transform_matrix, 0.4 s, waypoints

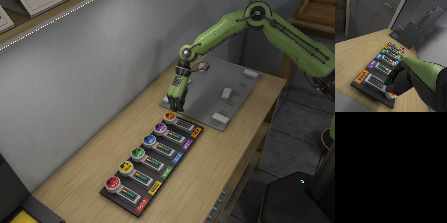R 549 -425 103, 0 4 -100, 82 57 2, 8, tips 15 34 125, 24 57 125, 7 57 125, -10 43 56. Base. Camera 878 373 918, -23 -68 -70, -93 37 -5
matrix: -0.567 0.823 -0.001 0.549 0.823 0.567 0.041 -0.425 0.034 0.023 -0.999 0.103; gripper: 0.008; thumb: 0.015 0.034 0.125; index: 0.024 0.057 0.125; middle: 0.007 0.057 0.125; ring: -0.010 0.043 0.056
base: 0.000 0.000 0.000

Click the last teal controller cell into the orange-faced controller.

matrix: -0.574 0.819 0.005 0.550 0.818 0.573 0.037 -0.386 0.027 0.025 -0.999 0.102; gripper: 0.000; thumb: 0.016 0.053 0.119; index: 0.022 0.048 0.122; middle: 0.006 0.049 0.121
